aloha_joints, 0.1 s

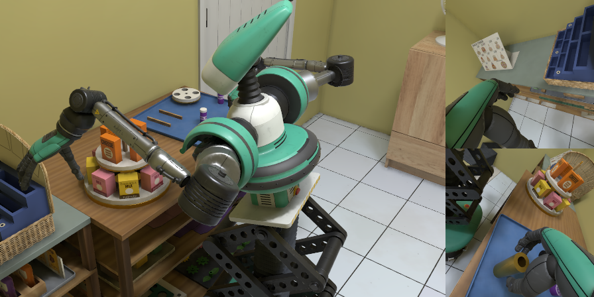R joints 97 120 -92 120 126 -75 -82, 292 -415 846, 0 0 -100, 27 96 0, 47, tips 15 16 125, 24 78 125, 7 78 125, -10 40 66, -22 39 60. L joints 73 123 -31 120 95 -82 44, 359 490 1088, -1 0 -100, -81 -59 1, 96, tips 15 12 123, 21 -106 124, 4 -106 125, -13 -107 122, -28 -104 102. Torso joints 165. Base. Camera -412 1175 1753, 38 -77 -52, -89 -45 2
[1.274, 2.146, -0.548, 2.103, 1.663, -1.435, 0.774, 1.00, 0.015, 0.012, 0.123, 0.021, -0.106, 0.124, 0.004, -0.106, 0.125, -0.013, -0.107, 0.122, -0.028, -0.104, 0.102, 1.694, 2.100, -1.602, 2.093, 2.203, -1.304, -1.435, 0.49, 0.015, 0.016, 0.125, 0.024, 0.078, 0.125, 0.007, 0.078, 0.125, -0.010, 0.040, 0.066, -0.022, 0.039, 0.060, 0.165, 0.000, 0.000, 0.000]

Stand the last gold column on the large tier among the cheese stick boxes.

[1.273, 2.146, -0.548, 2.103, 1.663, -1.435, 0.775, 1.00, 0.015, 0.012, 0.123, 0.021, -0.106, 0.124, 0.004, -0.106, 0.125, -0.013, -0.107, 0.122, -0.028, -0.104, 0.102, 1.694, 2.101, -1.602, 2.093, 2.202, -1.304, -1.436, 0.42, 0.015, 0.022, 0.125, 0.024, 0.073, 0.125, 0.007, 0.073, 0.125, -0.011, 0.040, 0.066, -0.021, 0.039, 0.060, 0.165, 0.000, 0.000, 0.000]
